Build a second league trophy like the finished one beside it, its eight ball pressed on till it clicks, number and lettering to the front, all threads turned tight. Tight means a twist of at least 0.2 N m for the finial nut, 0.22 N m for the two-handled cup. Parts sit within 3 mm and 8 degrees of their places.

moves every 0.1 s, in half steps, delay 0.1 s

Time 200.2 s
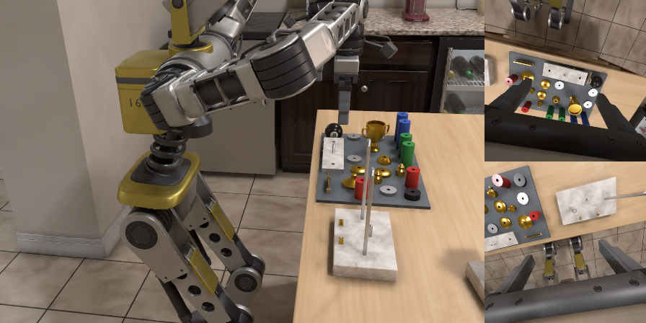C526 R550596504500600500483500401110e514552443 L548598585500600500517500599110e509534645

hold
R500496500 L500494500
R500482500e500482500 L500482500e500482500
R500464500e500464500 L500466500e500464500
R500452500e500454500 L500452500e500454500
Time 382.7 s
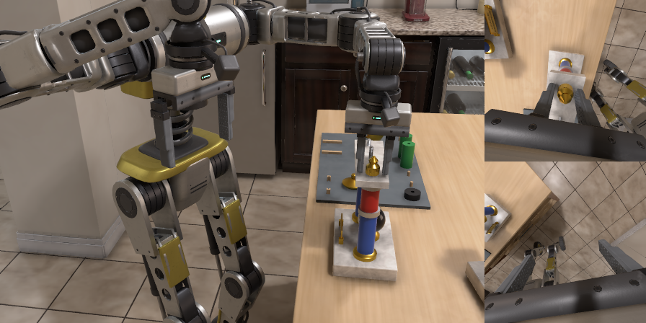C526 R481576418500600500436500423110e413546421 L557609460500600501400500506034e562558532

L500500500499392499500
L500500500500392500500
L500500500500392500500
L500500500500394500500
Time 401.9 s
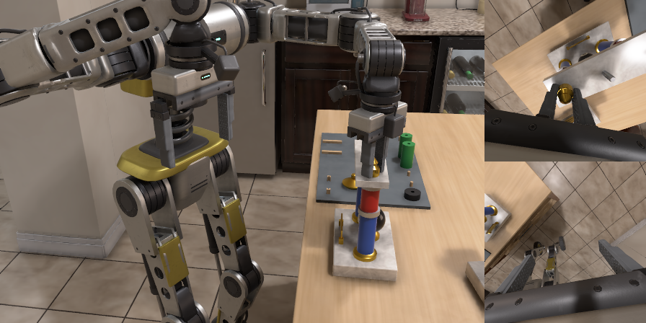C526 R481576418500600500436500423110e413545421 L557610460500600500577500564024e562558532

L499500501500546500500
L499500501500586500500
L501500501500566500500
hold
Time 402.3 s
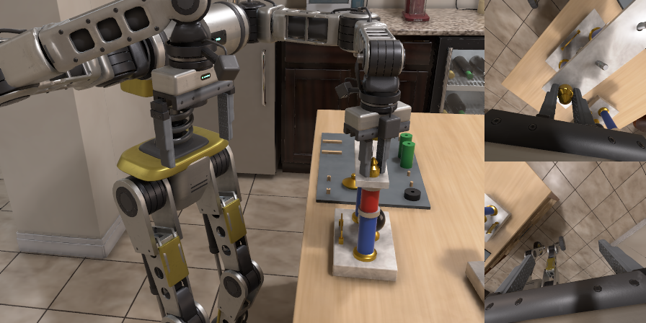C526 R481576418500600500436500423110e413545421 L557610460500600500595500531024e562558532

L500500500500508500500
hold
L500500500500504500513
hold
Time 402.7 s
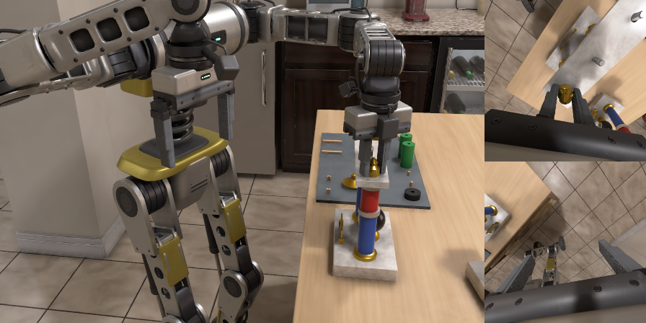C526 R481576418500600500436500423110e413545421 L557610460500600500596500529033e562558532

hold
hold
hold
hold
L500482500
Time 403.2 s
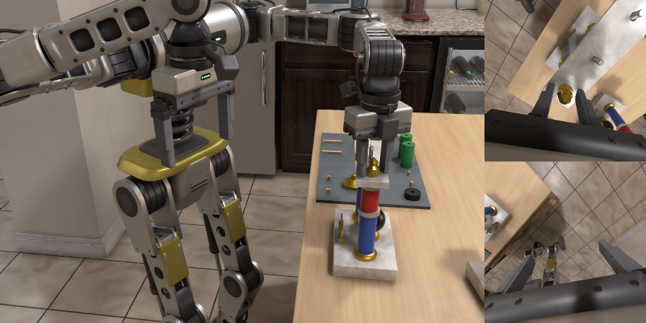C526 R481576418500600500436500423110e413545421 L557610460500600500596500527037e562558532

L499464504500498500500
L498448526500488500500
L497446551500476500500
L507454575500466500500
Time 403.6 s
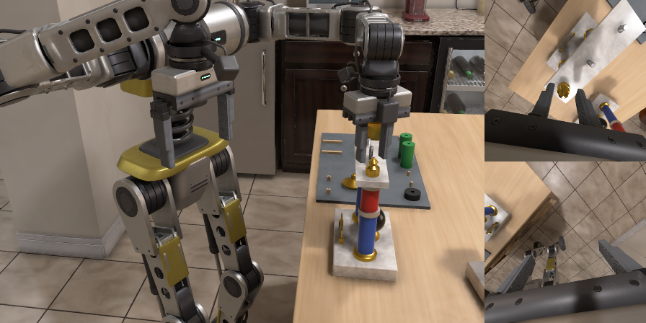C526 R481576418500600500436500423110e413545421 L557600466500600500593500536037e565554537

L517470588500464500505
L525486597500462500500
L528498599500462500500
L530510598501462501500
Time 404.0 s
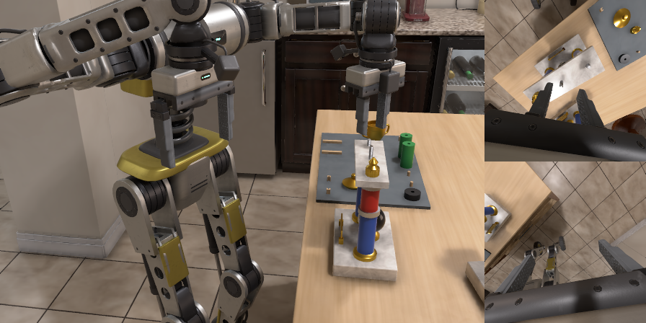C526 R481576418500600500436500423110e413545421 L562596486501600499580500560042e574553556

L531520596501462501500
L532530595501462501500
L532538592500464500500
L529548584500464500500
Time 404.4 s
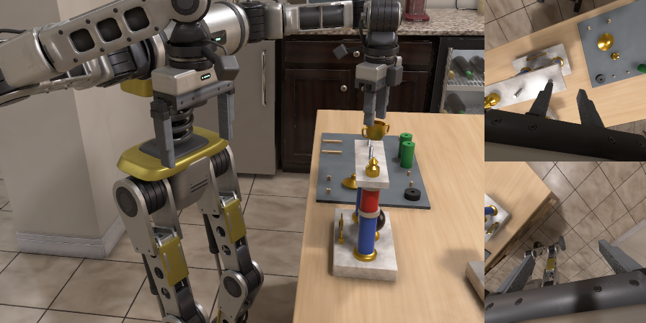C526 R481576418500600500436500423110e413545421 L569602506501600499560500580042e577557577

L527558577501462501500
L526566572501462501500
L524572568500464500500
L524576565500464500500
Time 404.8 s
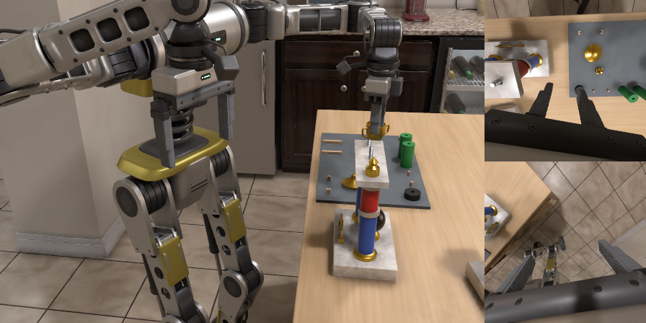C526 R481576418500600500436500423110e413545421 L574616522500600499536501593042e575563594

L524578563500464500500
L524580560500464500500
L524580560500462500500
L525580561500462500500
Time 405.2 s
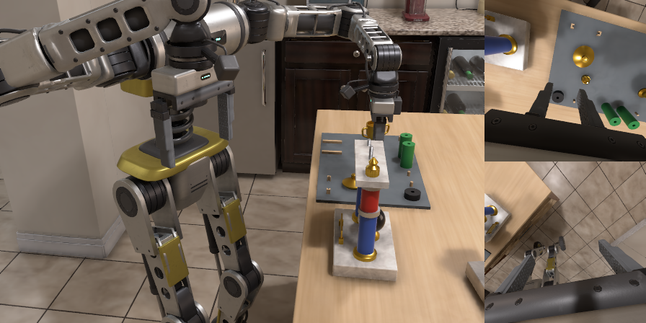C526 R481576418500600500436500423110e413545421 L580633535500600499509501600042e571567606

L524578560500464500500
L519570553500468500500
L516558545500474500500
L510532525500486500500
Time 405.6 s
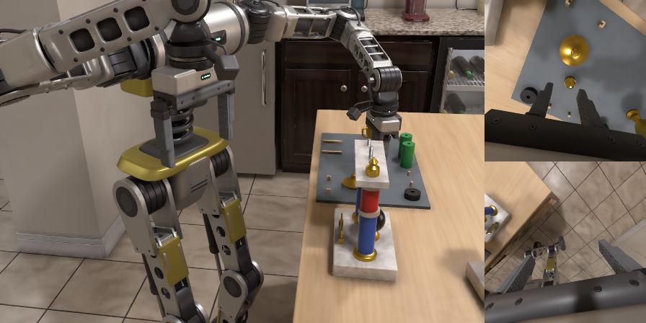C526 R481576418500600500436500423110e413545421 L584648546500600499485501599042e567570613

hold
L501500499
L499500499500500500500
hold
L500500500
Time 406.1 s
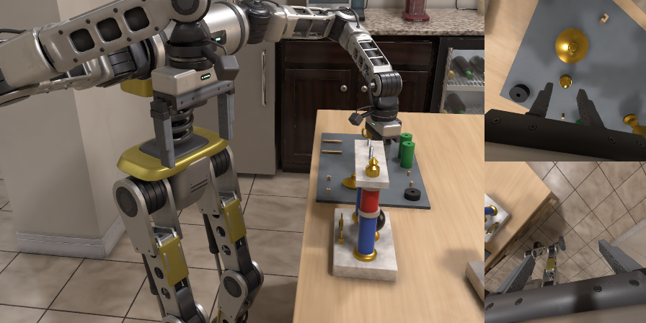C526 R481576418500600500436500423110e413545421 L584649547500600499483501599042e567570613

L500504500
L501524499
L501546501503500500500
L501556501
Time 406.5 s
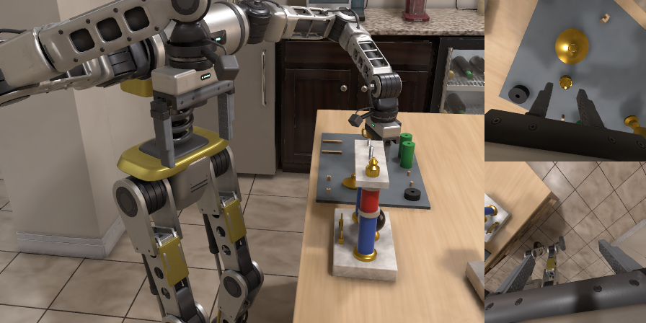C526 R481576418500600500436500423110e413545421 L585653547500600500483500599042e567572612

L500552500
L500532500
L500512500
hold
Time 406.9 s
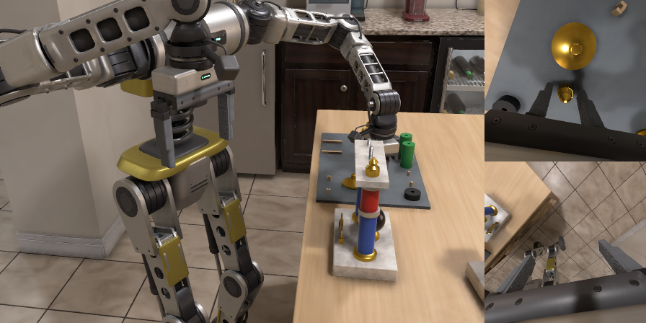C526 R481576418500600500436500423110e413545421 L585662547500600501483499599042e568575609

hold
L500500500500498500491
hold
hold
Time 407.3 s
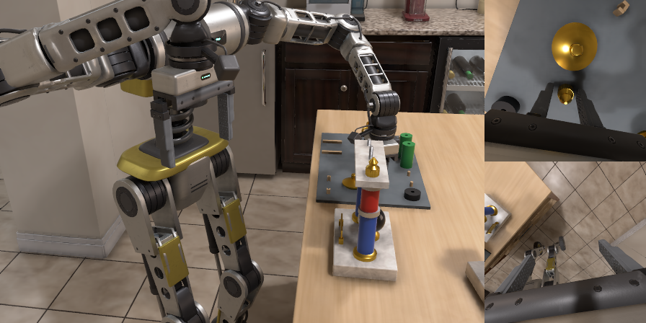C526 R481576418500600500436500423110e413545421 L585662547500600501482499598033e568575609

hold
L500500500500500500482
hold
hold
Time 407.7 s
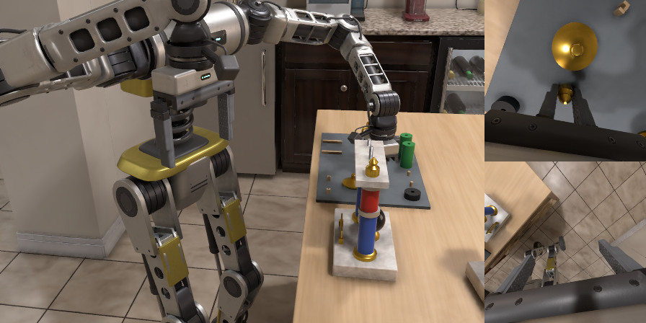C526 R481576418500600500436500423110e413545421 L585662547500600501482499598024e568575609

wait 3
L500486500
L499470499500498500500
L497452489500488500500
L491440478500474500500e506478500
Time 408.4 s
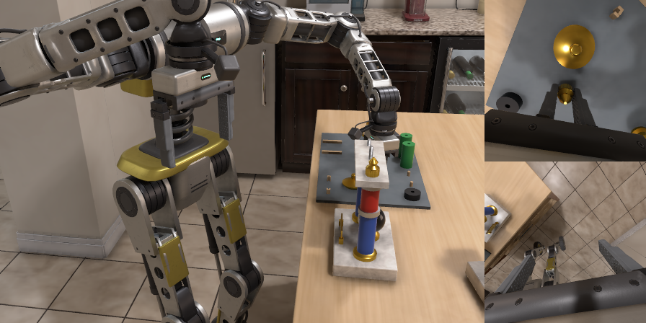C526 R481576418500600500436500423110e413545421 L584656546500600501479500598024e568573611

L486432465500466500500
L483428460500464500500
L480430454500462500500
L480434451500462500500
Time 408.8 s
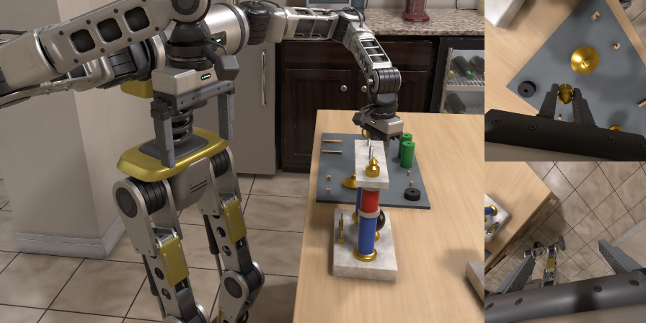C526 R481576418500600500436500423110e413546421 L581641538501600500454500589024e570569607

L480434451500462500500
L480434451500462500500
L478434450500462500500
L479436449500462500500
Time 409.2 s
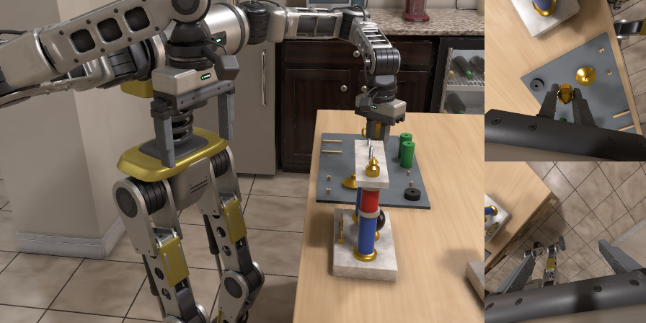C526 R481576418500600500436500423110e413546421 L576627528501600501431500572024e573567599

L479436449500462500500
L479438449500462500500
L478440447500462500500
L478442444500460500500e510474439
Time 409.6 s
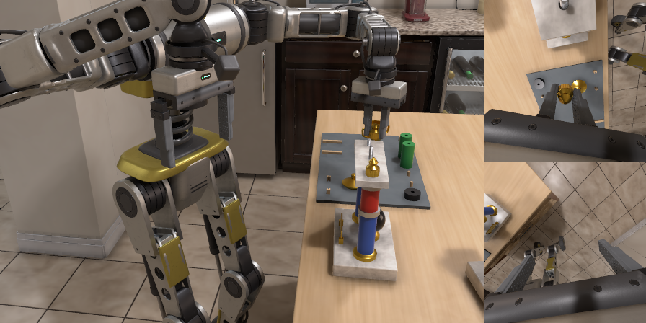C526 R481576418500600500436500423110e413546421 L571613517501600501413500550024e576564588

L476448437500460500500e508472432
L476456432499462499500
L477470433500468500500
L479480440499474501500
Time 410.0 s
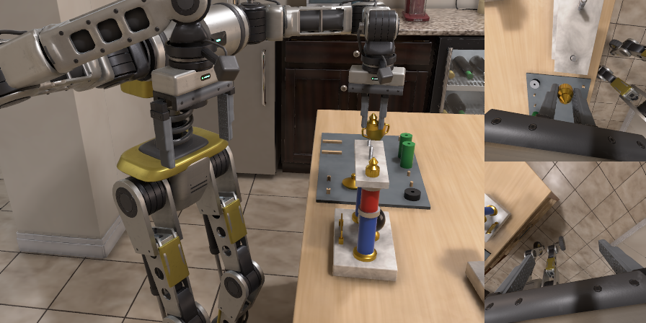C526 R481576418500600500436500423110e413546421 L566604503501600501403500525024e577559573

L487490464497484500500
L495496487499494499500
hold
hold
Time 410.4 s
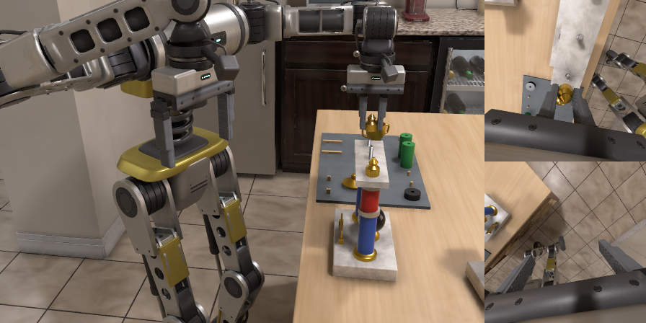C526 R481576418500600500436500423110e413546421 L564602498501600501402500518024e576558568

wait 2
L498502493
L496504483
L495506482
L495506485
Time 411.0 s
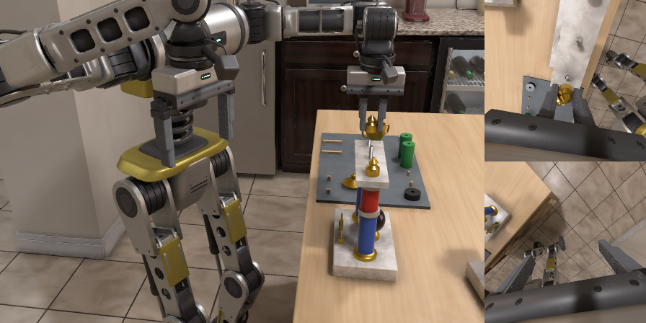C526 R481576418500600500436500423110e413546421 L564603496500600501402500518024e576559565

L498508490
L498510493499500501500
L498512496
L499512499
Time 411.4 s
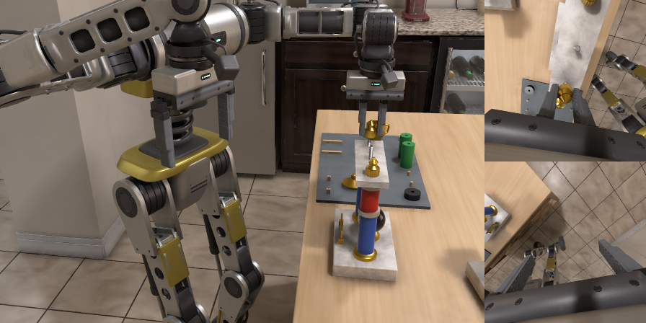C526 R481576418500600500436500423110e413546421 L563605494500600500402500518024e576560564

L500512500
L500510500
L500508500
hold
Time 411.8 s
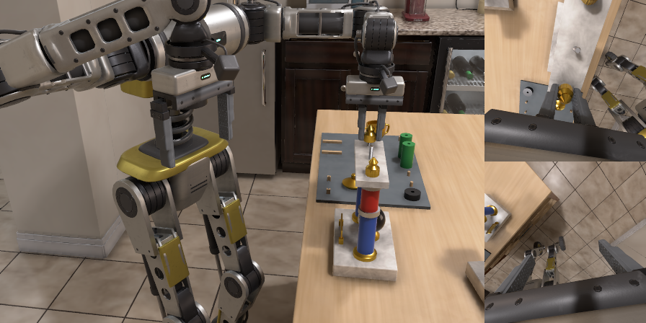C526 R481576418500600500436500423110e413546421 L563607494500600500402500518024e576561564

hold
hold
L500504500
L500508500500506500500
L500508500500544500500
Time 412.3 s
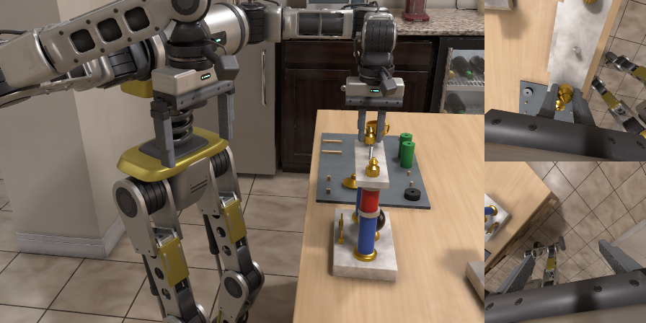C526 R481576418500600500436500423110e413546421 L563608494500600500402500518024e576561564

L501504499500586500500
L501504499500608500500
L501504499500612500500
L501504499500614500500
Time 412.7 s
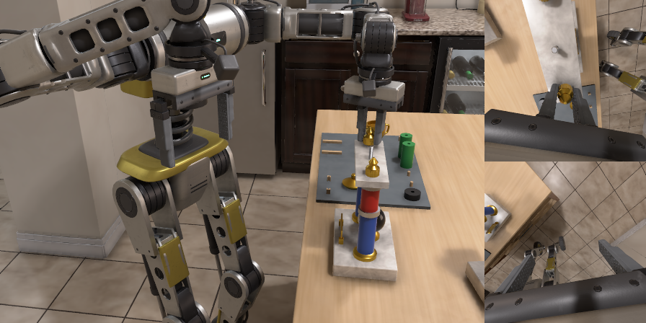C526 R481576418500600500436500423110e413546421 L563608494500600500430500572024e576561564

L501504499500614500500
L501504499499612501500
L501504499499612501500
L501504499500612500500
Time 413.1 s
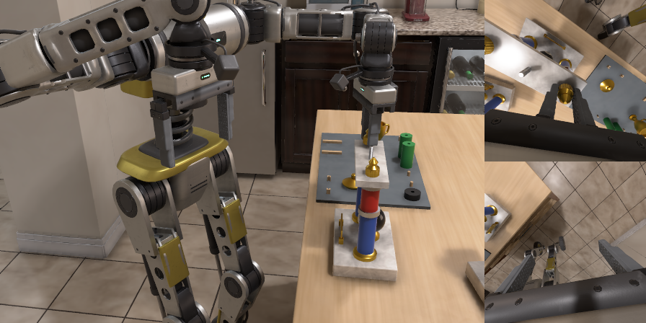C526 R481576418500600500436500423110e413546421 L563608494500600500505500600024e576562564

L501504499499614499500
L501504499499614501500
L500504500499612501500e502492504
L500504500499612501500
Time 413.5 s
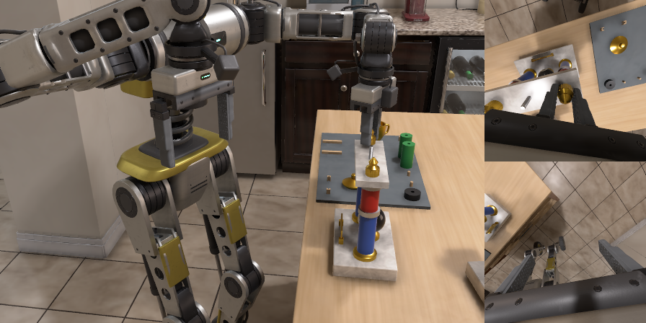C526 R481576418500600500436500423110e413546421 L563608494500600500577500564024e576561564

L500504500500606500500
L500502500500568500500
hold
hold
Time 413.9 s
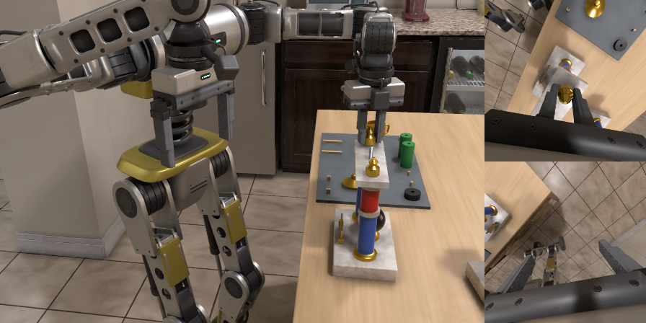C526 R481576418500600500436500423110e413546421 L563608494500600500600500509024e576561565

hold
L500502500500456500511
L500502500500412500500
L501502499500394500500
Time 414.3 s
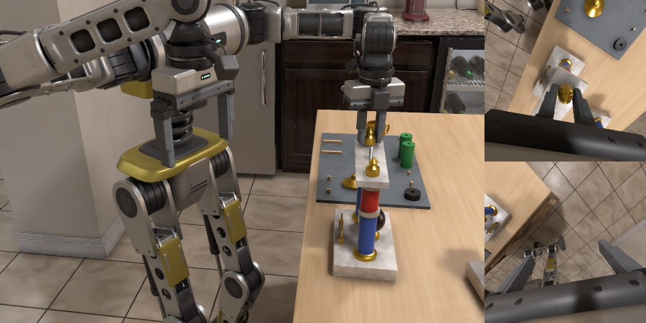C526 R481576418500600500436500423110e413546421 L563609494500600500595500530035e576561565

L501500499500394500500
L500500500500394500500
L500500500500394500500
L500500500500392500500
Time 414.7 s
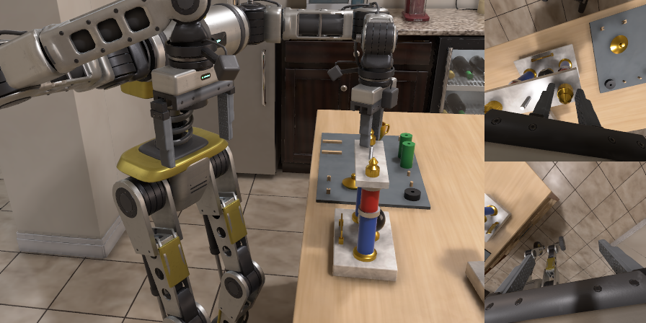C526 R481576418500600500436500423110e413546421 L563609494500600500546500589035e576561564

L500500500500392500500
L500500500500392500500
L500500500500394500500
L500500500500394500500
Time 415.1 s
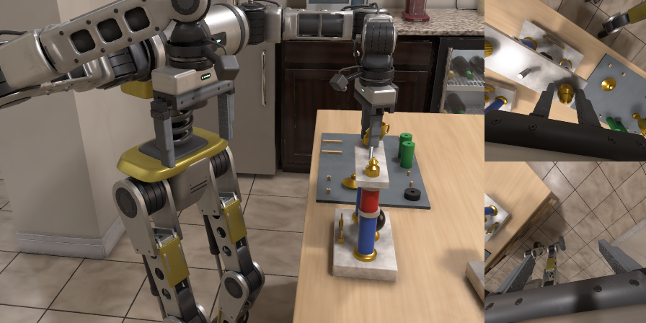C526 R481576418500600500436500423110e413546421 L563609494500600500469500595035e576562564

L500500500500392500500
L500500500500392500500e500496500
L500500500500392500500
L500500500501392499500
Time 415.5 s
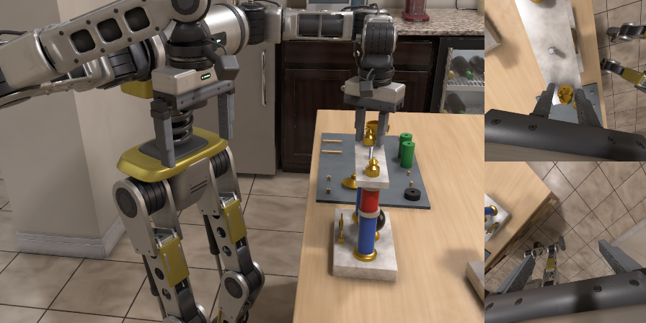C526 R481576418500600500436500423110e413545421 L563609494500600500411500545035e576561564

L500500500501394499500
L500500500500394500500
L500500500500392500500
L500500500500392500500e501492501
